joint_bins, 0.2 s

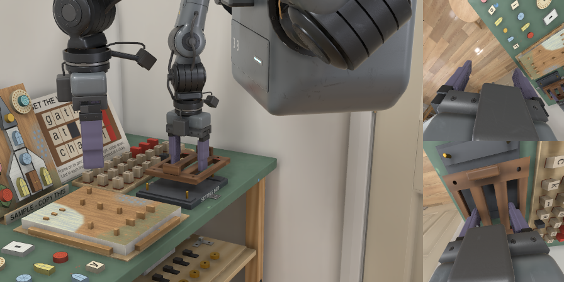R joints 8 115 -84 124 -14 -8 44, 94 -541 58, 0 0 -100, 78 -63 0, 64. L joints 138 -7 -122 119 -35 26 -146, 317 -46 268, 0 0 -100, 0 -100 0, 94. Torso joints 592. Base. Camera 319 927 587, -18 -94 -31, -98 19 0

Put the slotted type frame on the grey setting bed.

128 127 130 130 126 125 130 147 128 128 128 128 128 128 128 255 128 128 128 128
